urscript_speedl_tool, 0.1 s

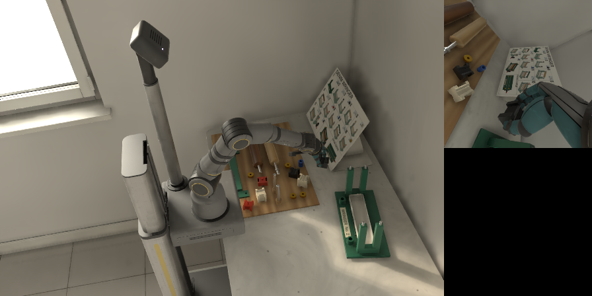R 245 1349 1347, 24 97 -9, 35 0 94, 31, tips 13 17 104, 17 60 105, 4 61 105. Base. Camera 2283, -8 67 73, 99 12 0

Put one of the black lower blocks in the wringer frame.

speedl(in_tool([-0.204, -0.037, -0.076, -0.16, 0.00, -0.57]), a=5)
rq_move(202)
set_thumb([0.000, 0.000, 0.000])
set_index([0.000, 0.000, 0.000])
set_middle([0.000, 0.000, 0.000])
set_base([0.000, 0.000, 0.00])
